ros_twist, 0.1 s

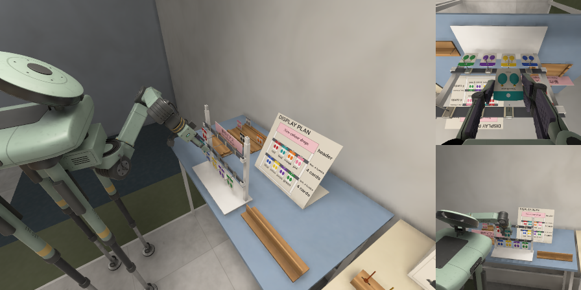R 622 -103 244, 54 10 -83, -19 98 0, 51. Base. Camera 499 -782 747, 22 77 -60, 95 -32 -7

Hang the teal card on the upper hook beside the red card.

twist: {linear: {x: 0.011, y: 0.003, z: 0.009}, angular: {x: 0.00, y: 0.00, z: 0.00}}
gripper: {position: 0.045}
cmd_vel: {linear: {x: 0.000, y: 0.000}, angular: {z: 0.00}}
